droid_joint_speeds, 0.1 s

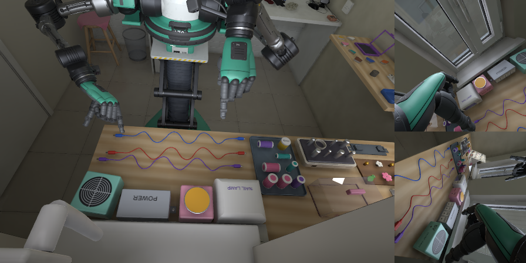R joints 66 73 -60 117 80 -40 -54, 551 -213 210, 66 -10 -75, 15 99 0, 72, tips 15 -12 123, 16 105 124, 6 43 74, -10 40 66, -21 39 60. L joints 90 30 -46 95 52 -106 44, 570 130 390, 0 0 -100, -100 0 0, 72, tips 15 12 123, 16 -106 124, 6 -44 74, -10 -40 66, -21 -39 60. Torso joints 229. Base. Camera 934 36 730, -59 7 -80, 0 100 9

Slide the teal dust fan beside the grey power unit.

[-0.14, -0.09, -0.08, -0.17, -0.05, 0.17, -0.14, 0.33, 0.000, 0.050, 0.000, 0.000, -0.050, 0.000, 0.000, 0.000, 0.000, 0.000, 0.000, 0.000, 0.000, 0.000, 0.000, -0.16, 0.17, -0.11, 0.29, -0.12, -0.03, -0.02, 0.33, 0.000, -0.050, 0.000, 0.000, 0.050, 0.000, 0.000, 0.000, 0.000, 0.000, 0.000, 0.000, 0.000, 0.000, 0.000, 0.000, 0.000, 0.000, 0.00]
